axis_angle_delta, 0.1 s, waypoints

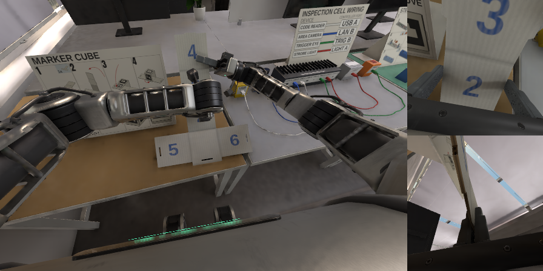R 599 -74 977, 18 94 29, -82 -2 58, 2. L 470 -56 853, 61 1 -79, 2 -100 0, 105. Base. Head -9 55. Camera 111 -12 1212, 57 -9 -82, -16 -99 0

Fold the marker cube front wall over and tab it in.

right position: -5.1 -0.2 0.0; rotation: 0.03 -1.00 0.01 39.9; gripper: 0.0
left position: 1.0 -0.2 -3.0; rotation: -0.08 -1.00 -0.02 3.9; gripper: 9.2
base: -0.1 0.0 0.0
head: -0.6 -0.6
